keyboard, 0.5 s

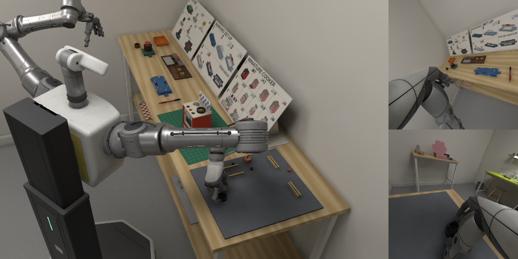R 147 1130 976, 31 94 -16, -46 0 -89, 29, tips 15 19 122, 16 82 124, 7 47 80, -11 43 71. L -446 770 1608, 0 100 0, -30 0 -95, 104, tips 9 10 133, 25 -112 135, 6 -113 135, -11 -113 131. Base. Camera 1148, 2 63 78, 100 -3 0

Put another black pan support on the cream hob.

R> f6 x5 thumb 1 5 0 index 1 -5 0
